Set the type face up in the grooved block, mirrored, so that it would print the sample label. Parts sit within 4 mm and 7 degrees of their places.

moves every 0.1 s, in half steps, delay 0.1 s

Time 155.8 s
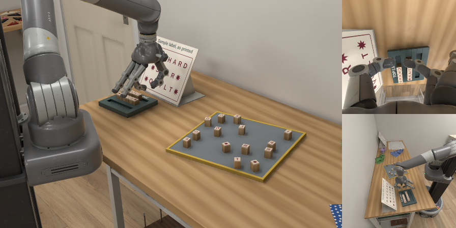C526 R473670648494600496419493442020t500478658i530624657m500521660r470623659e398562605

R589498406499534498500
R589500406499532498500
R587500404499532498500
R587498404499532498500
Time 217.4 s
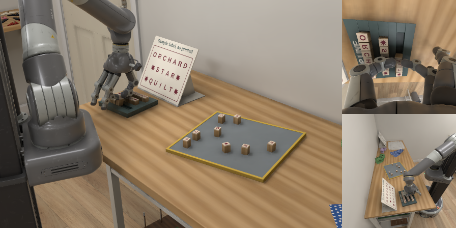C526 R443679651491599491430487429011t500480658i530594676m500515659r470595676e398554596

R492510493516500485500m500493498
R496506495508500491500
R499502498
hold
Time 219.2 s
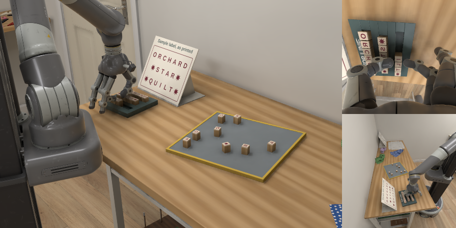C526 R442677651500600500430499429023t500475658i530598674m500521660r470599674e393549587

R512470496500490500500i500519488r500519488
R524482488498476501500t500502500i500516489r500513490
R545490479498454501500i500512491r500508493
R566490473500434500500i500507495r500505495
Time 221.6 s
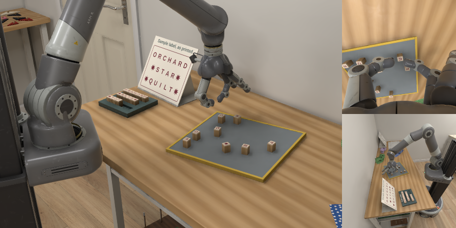C526 R531671611503600503567496574020t500477658i530624657m500521660r470625657e455548572

R515512493500486500500
R506508498499496498500
R500504500
hold
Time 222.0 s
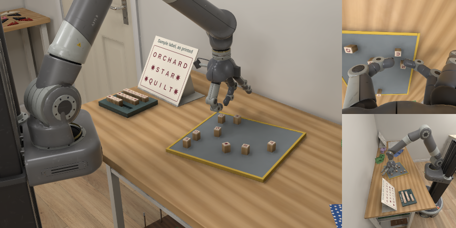C526 R534673609502600503559496581020t500477658i530624657m500521660r470625657e458549572

hold
R500502500
R497518502
R495534504500498500500
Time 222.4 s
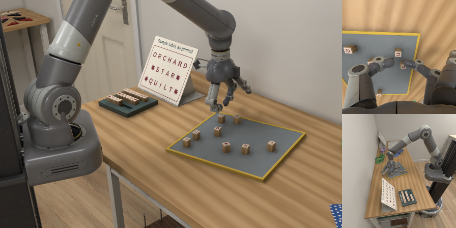C526 R534673609503600503559496581020t500477658i530624657m500521660r470625657e457549572

R497536502
R498524501
R498514501
R500508500t500504500m500495500
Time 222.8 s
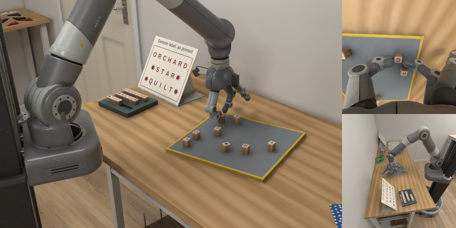C526 R533680610503600503558496581020t500477658i530624657m500521660r470625657e460551574

Rt500505500
Rm500495500
Rt500504500m500494500
Rt500499499m500499499
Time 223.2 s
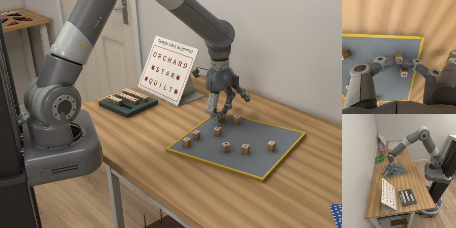C526 R533681610503600503558496581012t500481658i530624657m500517661r470625657e460551574

Rt500501498i500499501m500496497r500498502
Rt500503497i500495504m500494496r500493506
Rt500504497i500492506m500493496
R500498500i500493506r500492506
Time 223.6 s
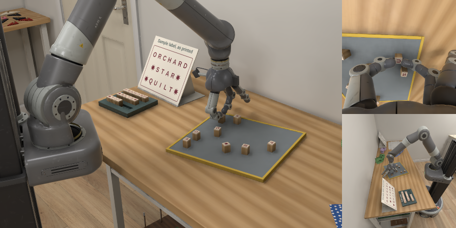C526 R533681610503600503558496581012t500480658i530621660m500515660r470621660e460551574

R500490500t500505498i500492506m500492497r500492506
R500478500i500492506r500492506
R499462498i500492506r500492505
R498452501501498502500i500492505r500492505
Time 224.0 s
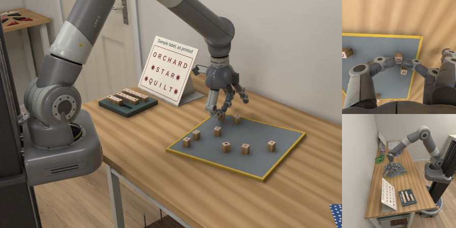C526 R533677610503600503558496581011t500480658i530612668m500515660r470611667e459551573

R491464505501490502500r500492505
R479480509500478500500t500505497i500497502r500492505
R457488517502460499500i500496502r500493504
R439490523502440499500
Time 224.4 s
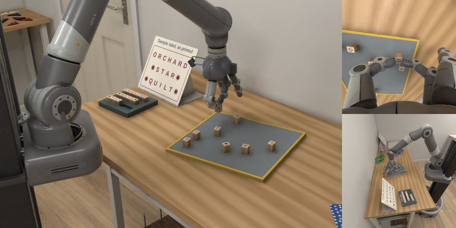C526 R528670612502600505543495590011t500480658i530605672m500515660r470601674e454546569

R429490526502428499500
R423492531503422500500i500497501r500498500
R421496532503420500500i500497501
R421498532502420503500i500496502r500498501
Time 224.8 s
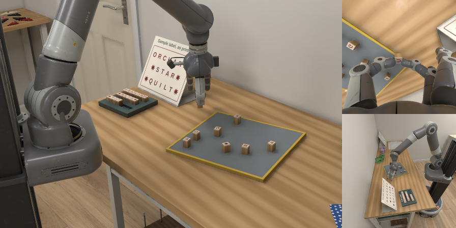C526 R511668619500600507484493599011t500480658i530599674m500515660r470597675e448542564

R421500532502420503500i500496502r500497501e481492495
R421500532502420503500
R419500534502420503500
R421500532502420503500
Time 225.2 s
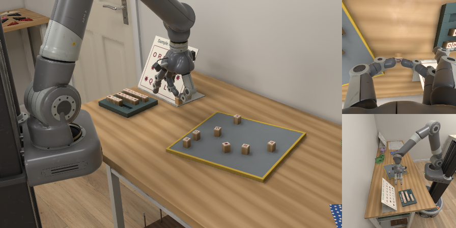C526 R495668625494600507435491576011t500480658i530596676m500515660r470594676e445540563

R421500532502420503500
R419500534501420504500
R419500534501420504500
R421500535501420504500
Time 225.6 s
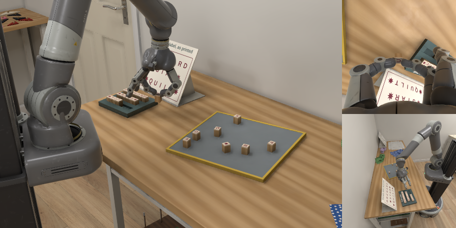C526 R477669633489599503403489523011t500480658i530596676m500515660r470594676e443540564

R419500534499420506500
R419500534498422504500
R424504533500424503500
R428506529500430503500
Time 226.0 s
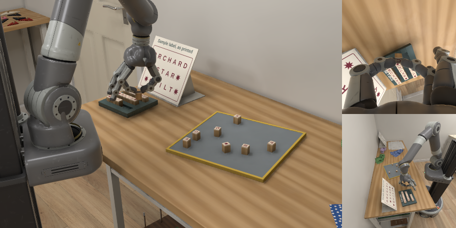C526 R457669641487599494411486456011t500480658i530596676m500515660r470594676e443542569

R446510522498446504500e497510528
R463510517500462503500e497508525
R479512509501480502500
R491510502500492500500
